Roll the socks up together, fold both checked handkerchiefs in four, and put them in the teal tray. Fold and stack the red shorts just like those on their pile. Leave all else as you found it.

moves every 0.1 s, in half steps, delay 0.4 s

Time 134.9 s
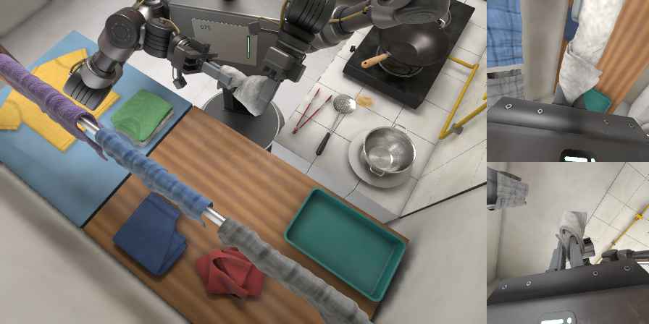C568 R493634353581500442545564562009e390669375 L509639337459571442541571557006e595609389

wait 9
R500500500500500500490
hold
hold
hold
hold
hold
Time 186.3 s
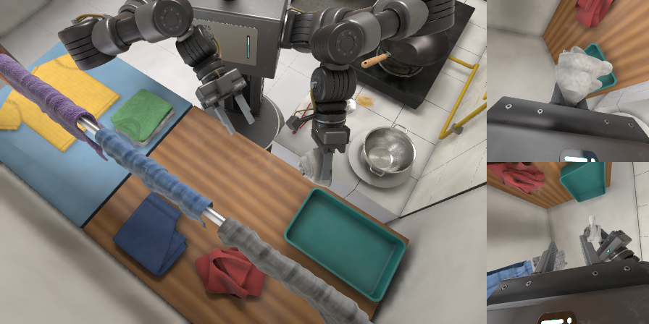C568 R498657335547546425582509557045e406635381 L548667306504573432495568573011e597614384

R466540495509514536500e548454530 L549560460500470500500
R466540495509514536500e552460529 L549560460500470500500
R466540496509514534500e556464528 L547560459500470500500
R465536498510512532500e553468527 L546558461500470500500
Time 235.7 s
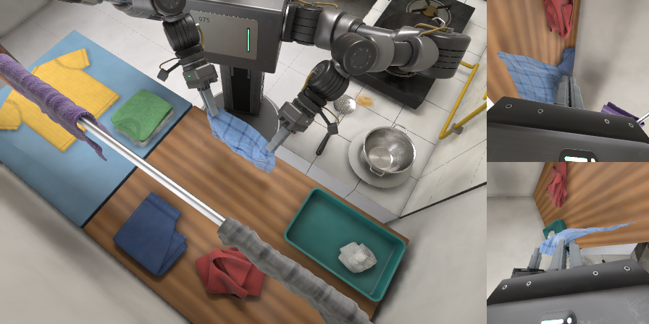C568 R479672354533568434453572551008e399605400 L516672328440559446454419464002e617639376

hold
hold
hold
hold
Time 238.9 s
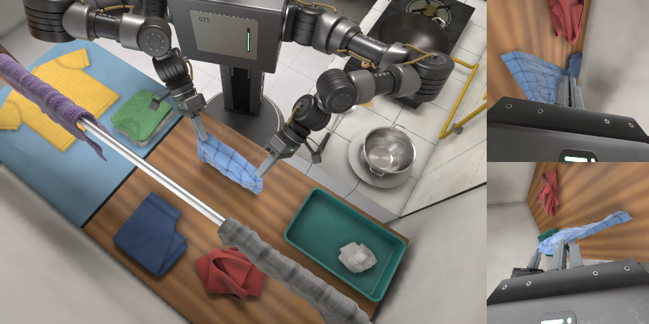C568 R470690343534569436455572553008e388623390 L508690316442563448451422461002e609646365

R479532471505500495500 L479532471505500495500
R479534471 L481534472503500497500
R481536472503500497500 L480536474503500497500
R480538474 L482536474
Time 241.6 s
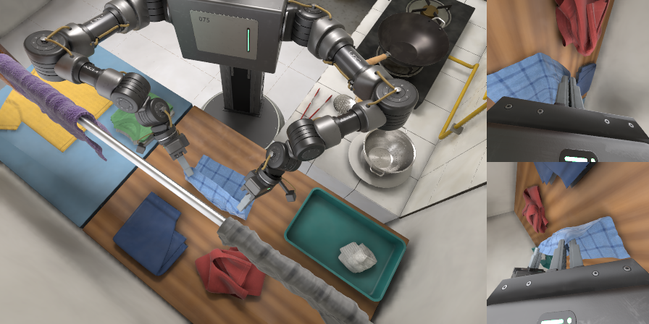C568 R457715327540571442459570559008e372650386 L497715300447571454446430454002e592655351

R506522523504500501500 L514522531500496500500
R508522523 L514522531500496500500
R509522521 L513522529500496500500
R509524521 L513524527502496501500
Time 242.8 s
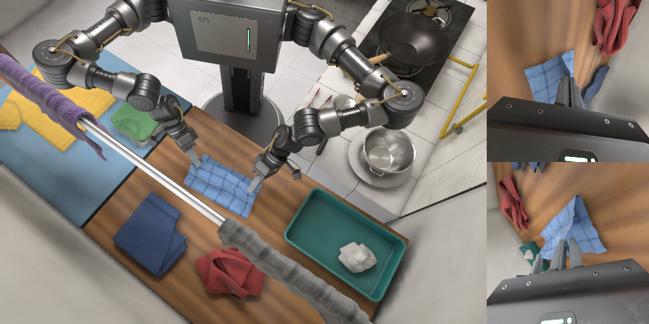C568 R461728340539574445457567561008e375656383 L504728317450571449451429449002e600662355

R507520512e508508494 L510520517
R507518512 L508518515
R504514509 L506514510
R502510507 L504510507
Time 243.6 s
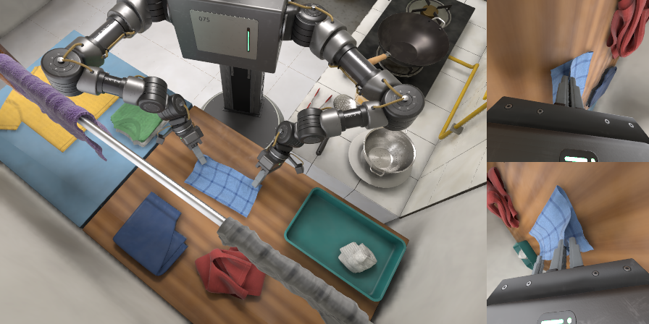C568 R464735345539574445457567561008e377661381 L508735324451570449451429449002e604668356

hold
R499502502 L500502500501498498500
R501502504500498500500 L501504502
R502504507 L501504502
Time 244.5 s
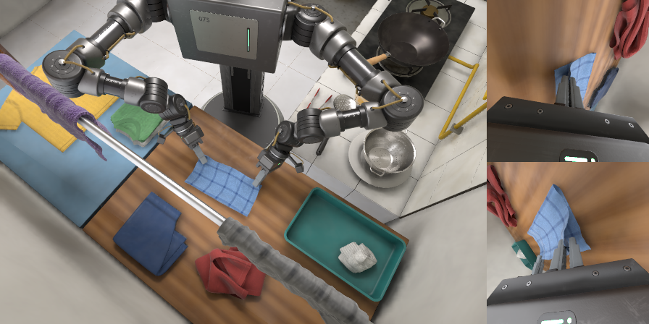C568 R464736346539574445457567560008e378662381 L508737325452571449451429449002e603669356

hold
R500500500500500500515 L500500500500500500518
hold
hold
hold
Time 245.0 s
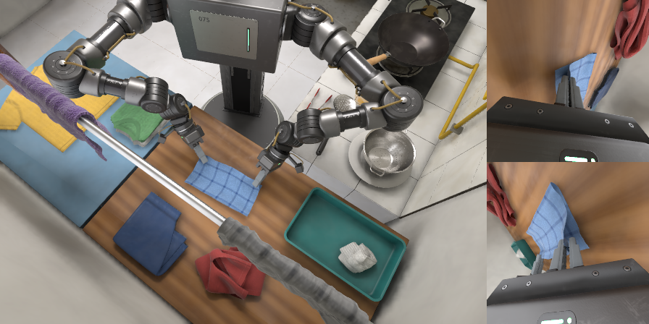C568 R464737346539574446457567560008e378662381 L508737325452571449451429449002e603669356

hold
R502498501 L500498500
L502498501
R499498502501500502500 L501498502
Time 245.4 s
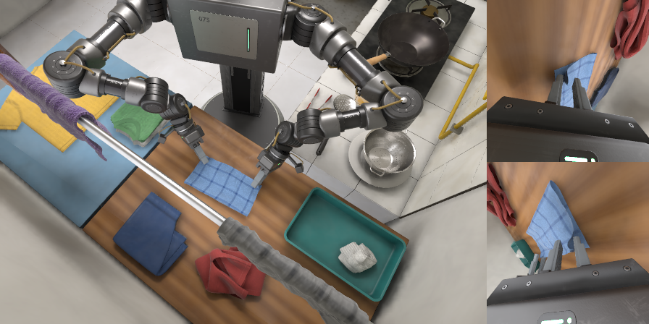C568 R464737346539574446457567560023e378662381 L508737325452571449451429449020e603669356

R496498505 L503498505
R490496512 L506496508
R487498517 L509496511
R482498520 L510496515e509490507
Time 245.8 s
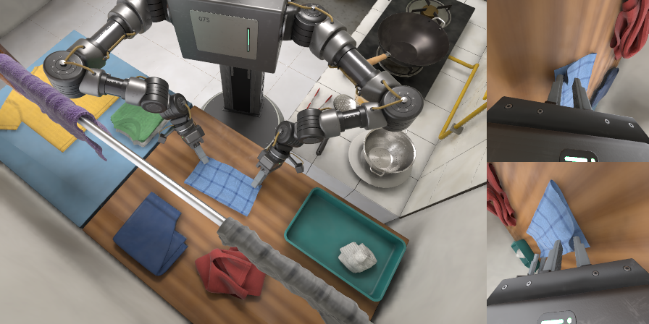C568 R464737347539574446456567560023e378662381 L509737325452571449451430449020e603669356

R479498523 L512496518
R476496524 L513496518
R478490525 L513492518
R478484525 L510486517
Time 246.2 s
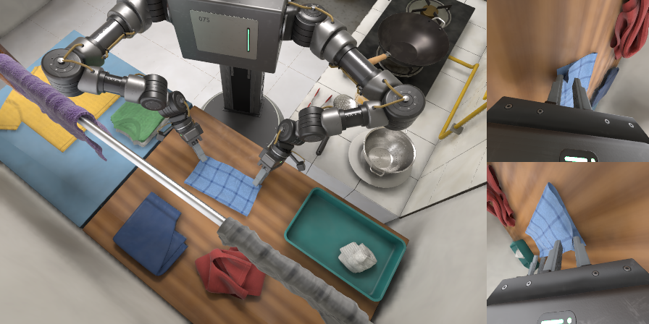C568 R462736349538575446456566561023e377661382 L510736327452571449451429449020e605668357

R478474527 L506478514
R477464529 L502472513
R478458527 L499470512
R481462524 L499470510
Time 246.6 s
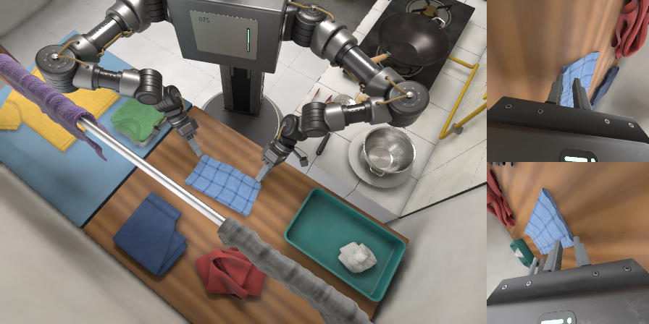C568 R458734354538575446456566561023e373659384 L512735330451571449451429449020e607666359

R487470517 L498476506
R491482510 L499484504
R495490505
L499498502
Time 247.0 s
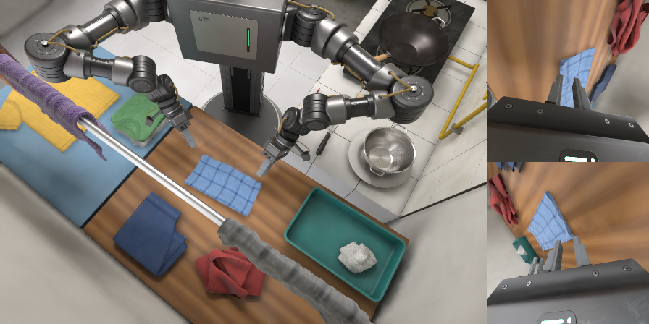C568 R454728359538575446456566561023e370653387 L513730332451571449451429449020e607663359

hold
hold
R500498500500502500522 L498500499500502500528
R500496500 L498500501501502498500
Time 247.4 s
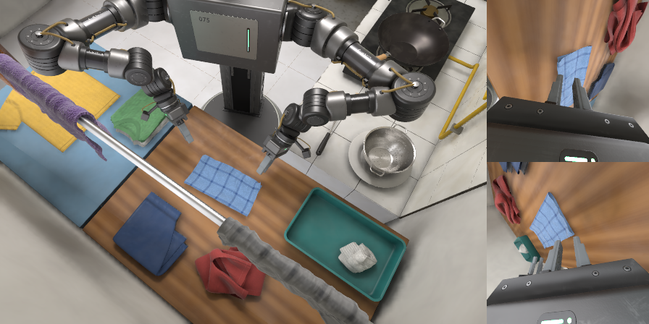C568 R452725361538575446456566561023e368648390 L513727333452571449451429449020e606660359

R501490498498502499500 L493500502501506496500
R499484498 L487498502502510492500
R497474495497502497500e497474512 L477498502501518488500
R495466495495504496500 L470498504502522484500
R495458495495504496500 L465498505503528482500
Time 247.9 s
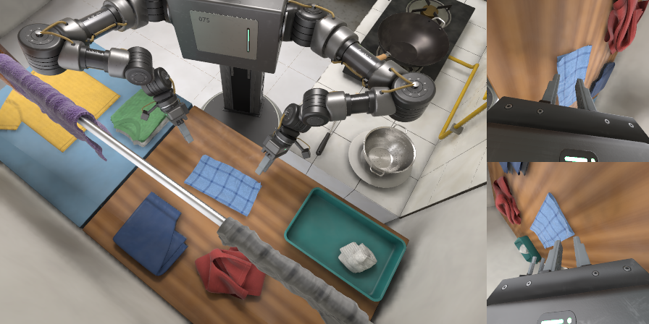C568 R452724361538575446457566561028e369648390 L512727333451571449451430449038e606660359

R495456495495506496500 L463498506504530480500
R496454493495506496500 L463498506504530480500
R496454491494506498500e508442523 L463496506504530480500e446466478
R494452492494504498500e513422535 L463496506504530480500
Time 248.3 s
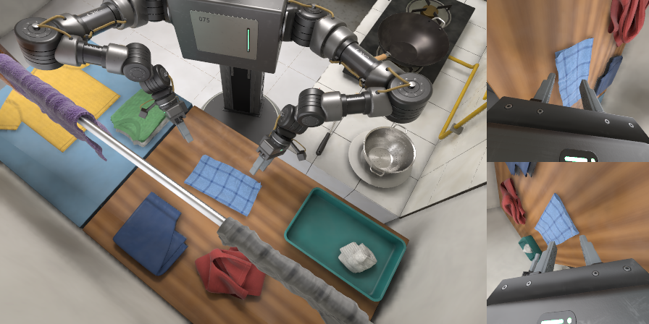C568 R452719360538573443459569560045e368642392 L508727334452576456438435455048e599655355

R496452493492504498500e518414538 L463496506504530480500
R496452493493506496500e518422540 L463498506504530480500
R496454493495506496500e516436538 L463498506504530480500
R494454492495506496500e507452535 L463498506502530480500
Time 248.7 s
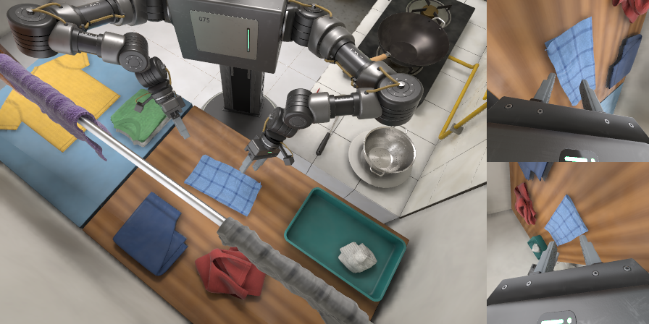C568 R451711358537570439462571559045e369635395 L501727335454582467424444466048e592651352

R494452492495506496500e501462532 L463496506502530480500
R494448492493506496500e499468533 L461498506504530480500
R494442490491506495500 L459500505504530480500
R494432486491508495500 L455504506504530480500
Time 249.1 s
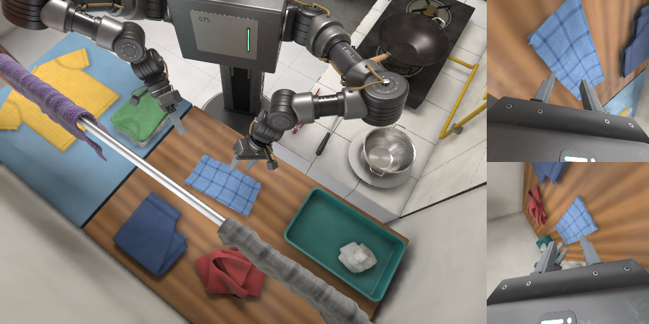C568 R450701357536566435466575557045e373618404 L493726336461590479411458484048e577645348

R493422481489510495500 L450506507504530480500
R493414481487512494500 L446510508504530480500
R493410481487512494500e507458550 L444512507504532480500
R493408479487512494500e506460552 L444512507502532480500
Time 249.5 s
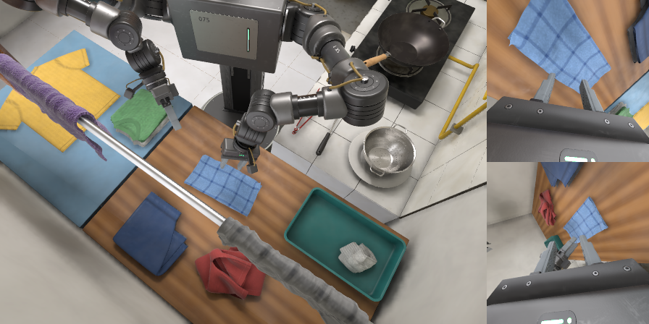C568 R449692355535563431470578555045e372613409 L486726337469594487405469500048e566642346

R491406479485512494500e507464550 L444512507502530480500
R491408481485512494500e506470545 L446512506502528480500
R493412481487512494500e506474539 L449514504503528482500
R494420484490510493500e505480533 L455518506502526484500
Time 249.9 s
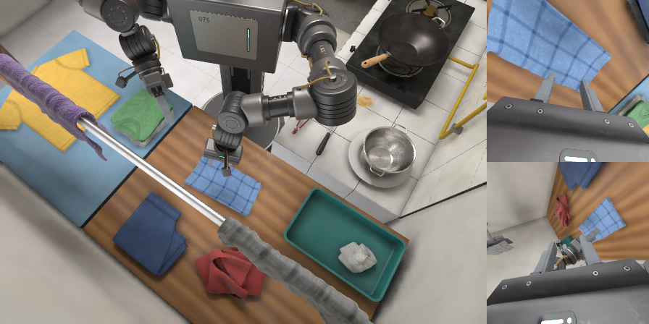C568 R447673351532555423478584550045e373604421 L475728339482598495404483523048e543640346

R496432486491508495500e504482528 L463524504501520488500
R496448491493506496500 L474528503501514490500
R500464494 L485530500500508494500
R501480496 L494528500
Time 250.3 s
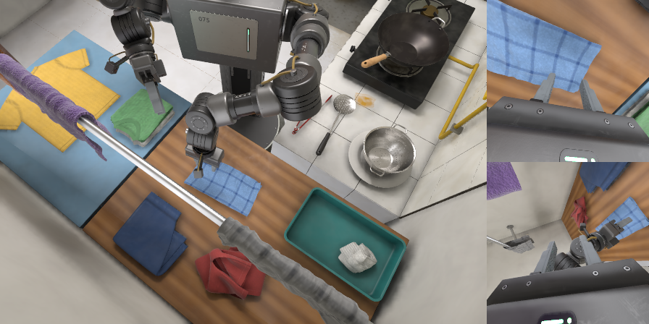C568 R446656347528546416485589544045e374598429 L464731340494600499409495541048e524640350

R501488498 L498524499500502500500
L500514500
L500506500
L500502500
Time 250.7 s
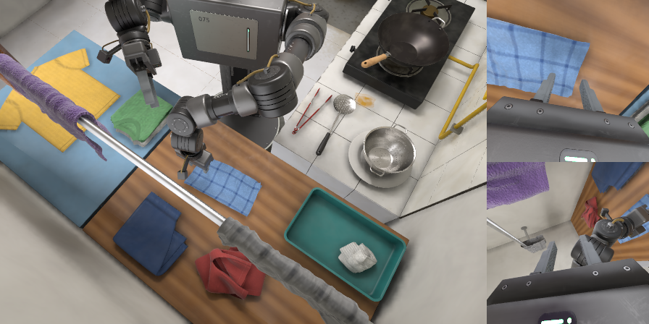C568 R445646346526542413489591541045e375597432 L460736340501600500413501549048e516643352

hold
hold
hold
L500502500
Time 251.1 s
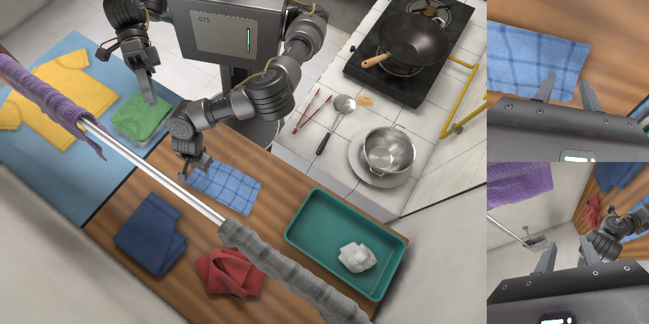C568 R445645345526542413489591541045e374597432 L460739340501600500413500550048e515644351

R500498500 L500504500
L500506500
hold
L500504500
L500504500
L502506501
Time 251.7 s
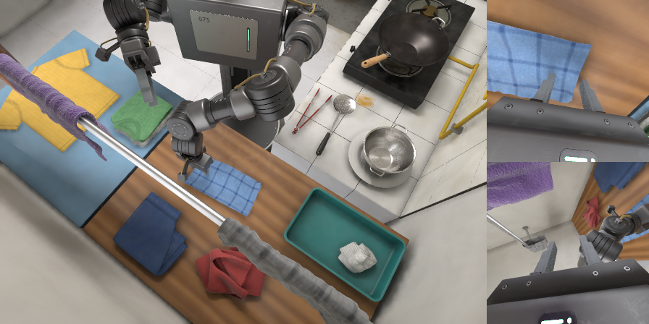C568 R445645345526542413489591541045e374597432 L459739340500600500413500550048e515645351

L502506501
L500506500
hold
hold
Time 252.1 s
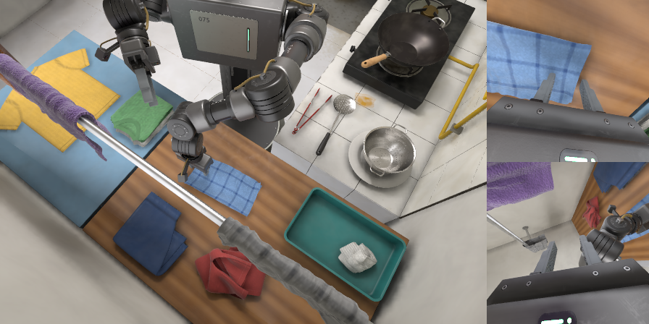C568 R445645345526542413489591541045e374597432 L459740340500600500413500550048e515645351

hold
L502500501500500500460
L502500501500500500460
L500500500500500500460
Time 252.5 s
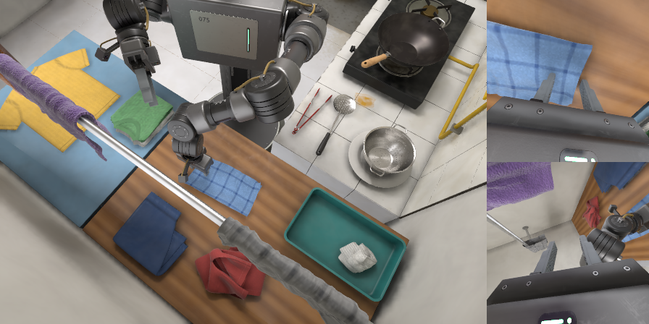C568 R445645345526542413489591541045e374597432 L459741340500600500413500550048e515646351

L500500500500500500490
L500502500500500500492
L500502500500500500495
L500504500
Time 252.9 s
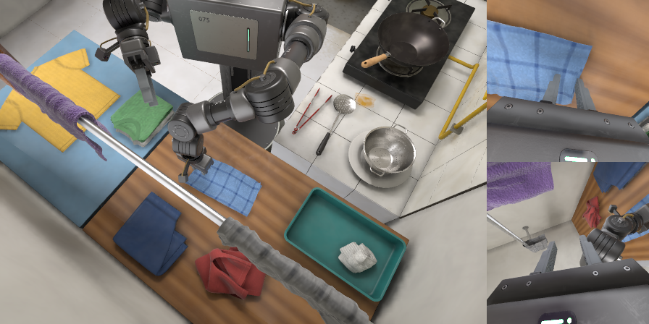C568 R445645345526542413489591541045e374597432 L460741340500600500413500550015e515646351

hold
hold
L500502500
hold
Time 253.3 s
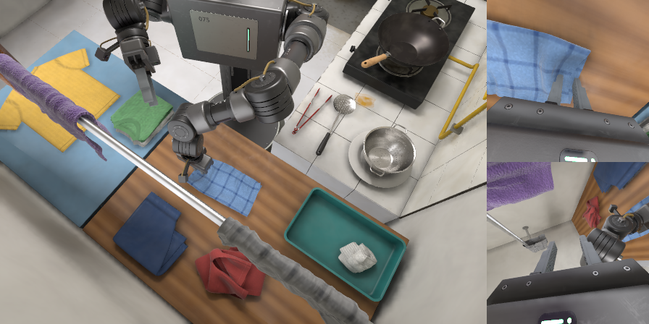C568 R445645345526542413489591541045e374597432 L459742340500600500413500550006e515647351

L500504500
hold
hold
hold
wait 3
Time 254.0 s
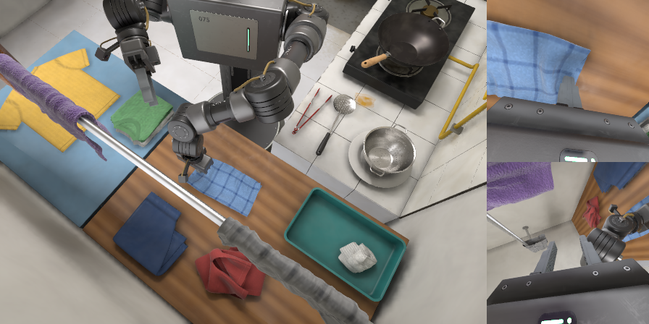C568 R445645345526542413489591541045e374597432 L459742340500600500413500550000e515647351

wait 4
L500502500
hold
L498502501
L495500505
L492500506499500502500
L492498506
L493496504
R502500501 L493494504
L493488502
L495482503
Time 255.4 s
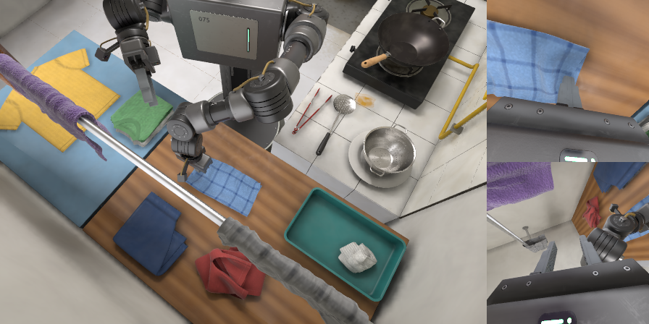C568 R445645345526542413489591541045e374597432 L458742341500600500413500550000e514647351

L499482502
L502488501
L502494501
hold
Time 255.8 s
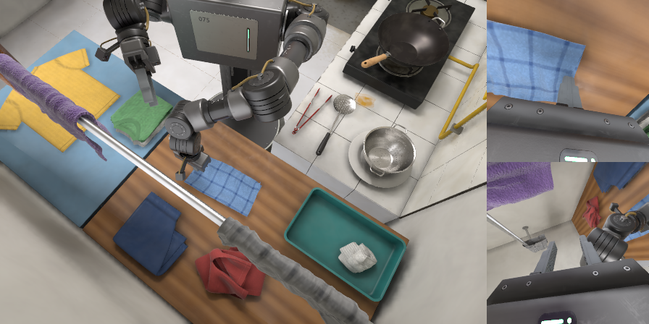C568 R445645345526542413489591541045e375597432 L457740341500600500413500550000e514646352

hold
L502500499500500500540
L505500497500500500540
L512498493500498500540
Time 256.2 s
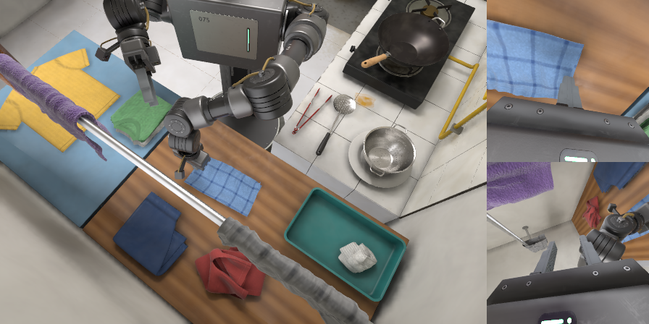C568 R445645345526542413489591541045e375597432 L457738342500600500413500550000e514644352

L517498490501498498540
L520500487501500498527
L520502489
L515506492
L510510494
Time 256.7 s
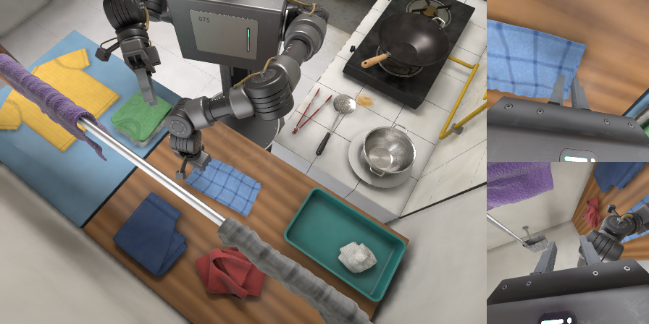C568 R445645345526542413489591541045e375597432 L459738341500600500413500549029e515644352

L505514497
L502516499
L502514501
hold
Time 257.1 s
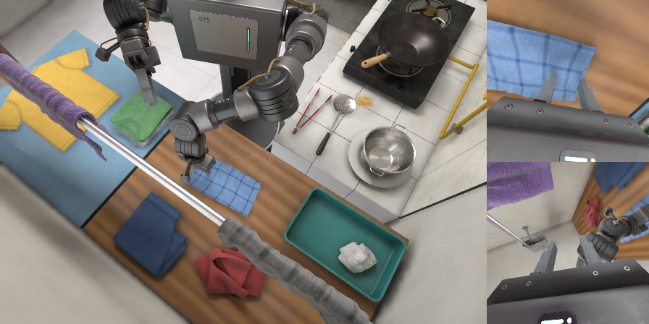C568 R445645345526542413489591541045e375597432 L462738339501600500413500549041e517644351

L500502500
hold
hold
hold
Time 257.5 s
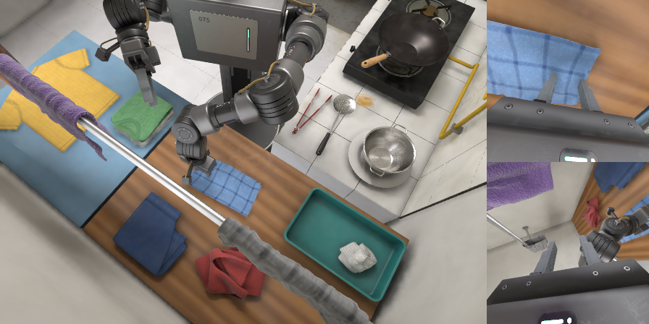C568 R445645345526542413489591541045e375597432 L462741339501600500413500549041e518646350

L500502500
L502504501
L502506501
L500506500
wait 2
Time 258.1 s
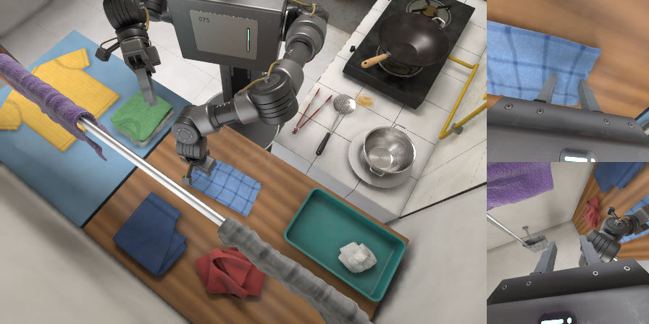C568 R445645345526542413489591541045e375597432 L462742339501600500413500549041e518647350

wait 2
L502506501500500500490
L502506501500500500490
L502504501500500500490
hold
L500506500501500498490
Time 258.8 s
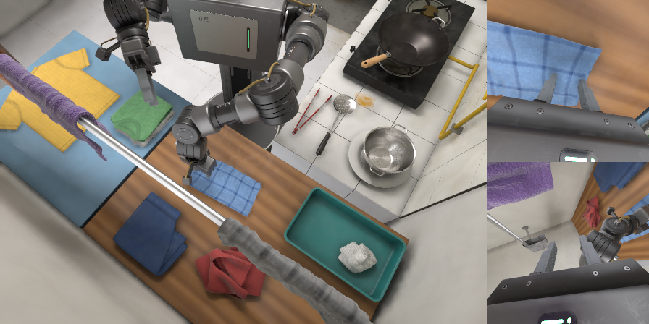C568 R445645346526542413489591541045e375597432 L462742339500600500413500549041e518647350

L500506500501500498490
L500506500501500498490
L502506501500500500490
L502504501498500499490
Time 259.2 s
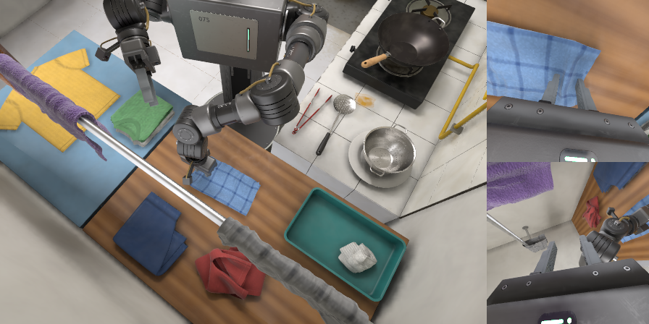C568 R445645346526542413489591541045e375597432 L462742339500600500413500549032e518647350

L502506499498500499492
L502506499501500498494
L502506499501500498495
L502504501501500498495
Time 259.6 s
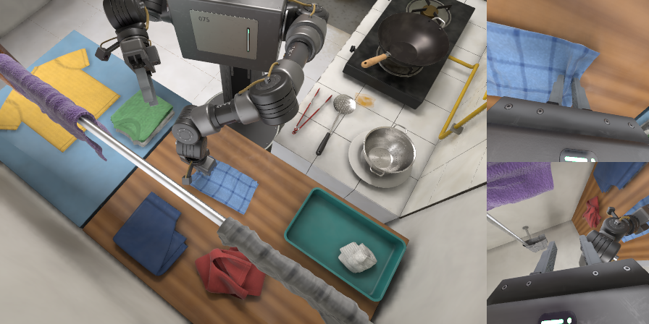C568 R445645346526542413489591541045e375597432 L462742339500600500413500549012e518647350

hold
L502506501
hold
hold
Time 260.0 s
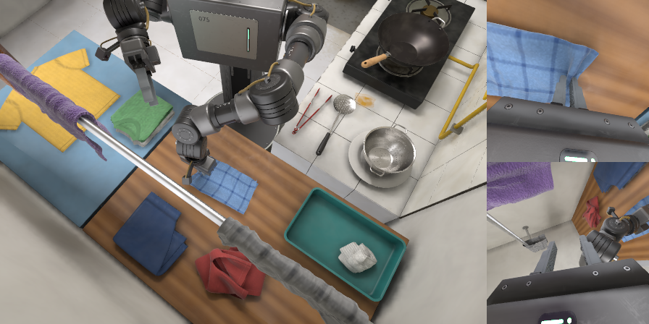C568 R445645346526542413489591541045e375597432 L462742339500600500413500549008e518647350

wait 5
L502502499500500500500
hold
L504498499
L507492498
L509482496
L510474494
L512468493501500502500
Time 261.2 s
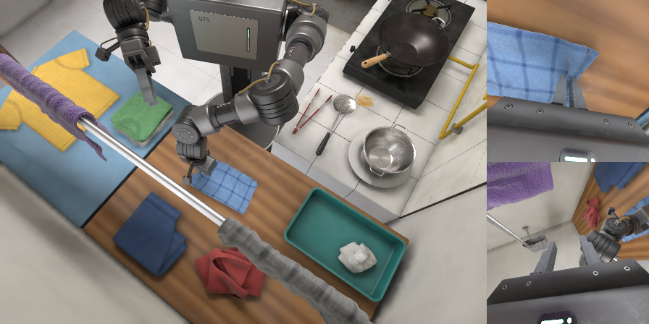C568 R445645346526542413489591541045e375597432 L462742339500600500413500549008e518647350

L515468492
L518468488503500505500
L520472489504500507500
L522474490506498510500
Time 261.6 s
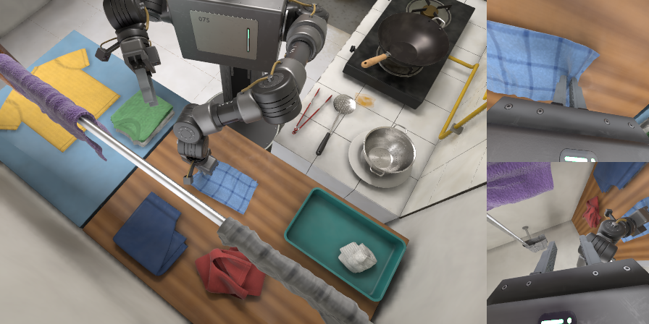C568 R445645345526542413489591541045e375597432 L464738338500600500413500549008e521644350

L522474488507498512500
L522474488509500513500
L524476488508500515500
L525480486508500515500
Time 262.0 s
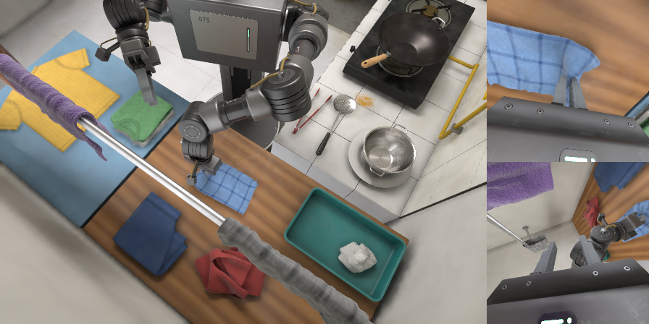C568 R445645345526542413489591541045e375597432 L467733336497600502413497549008e526641349

L525484486508498517500
L527488487509498519500
L527492485510498522500
L530494483512498522500
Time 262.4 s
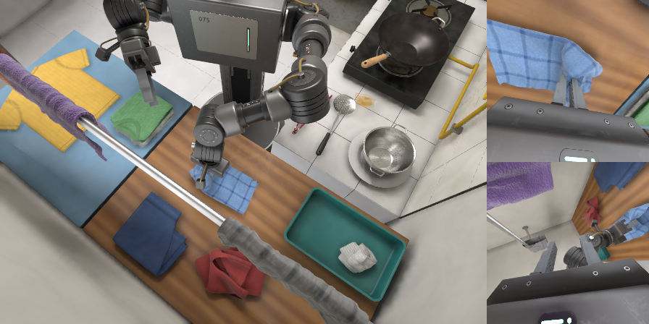C568 R445645345526542413489591541045e375597432 L472727333487599507414485548008e540640347

L527496485512498522500
L529498485512498522500
L527500485512500524500
L527504485512500524500
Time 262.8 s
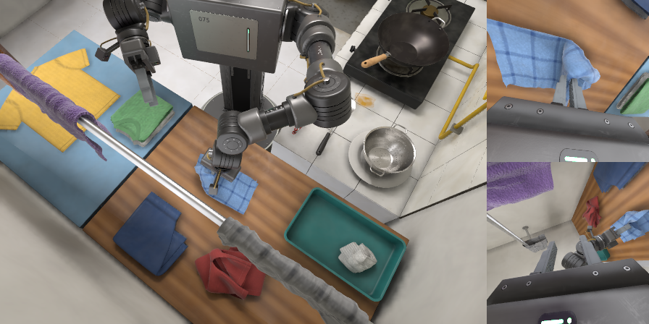C568 R445645345526542413489591541045e375597432 L477725331476596512415473546008e550642345

L527508485512498524500
L525512486512498522500
L525514486512498522500
L522516488512498522500
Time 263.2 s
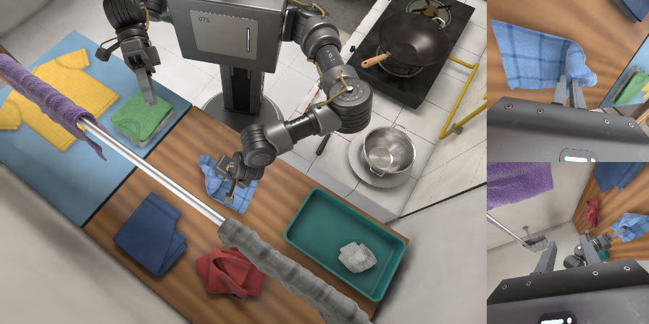C568 R445645345526542413489591541045e375597432 L483725327460589521421455542008e566649344

L522518488512498524500
L522520490512500522500
L520522489510500522500
L517524490509498519500
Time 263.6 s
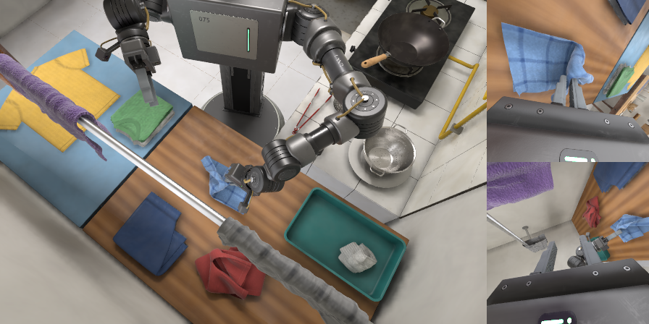C568 R445645345526542413489591541045e375597432 L488727324447580527429440537008e576658345

L515524492508498517500
L512520495507498512500
L507514496504500507500
L505508497503500505500
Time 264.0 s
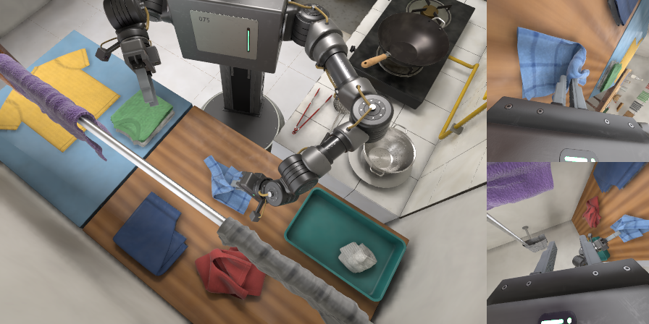C568 R445645345526542413489591541045e375597432 L491730322437570533438429532008e581664345

hold
hold
hold
hold
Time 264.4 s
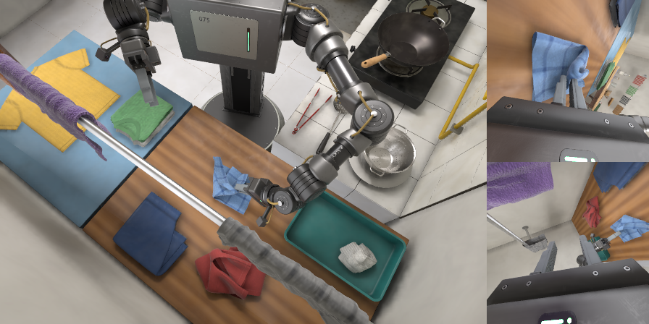C568 R445645345526542413489591541045e375597432 L494734321430562535444422528008e584671346

hold
L498498501499500498500
L495494503497500495500
L493488504496500493500
L490480506494500490500
L488474507492502485500
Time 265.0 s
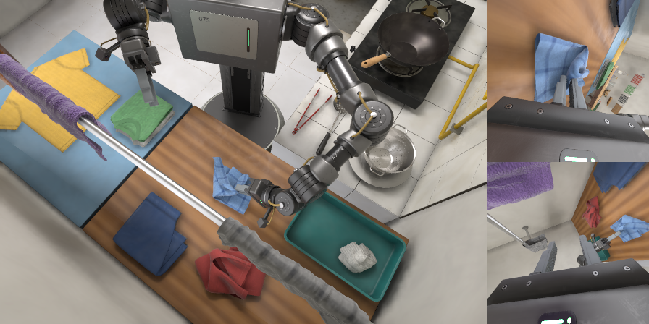C568 R445645345526542413489591541045e375597432 L494735321430562535445421527008e584671346

L485472508491502481500
L483470510489502480500e472446496
L480472513490502478500
L478474512488502478500
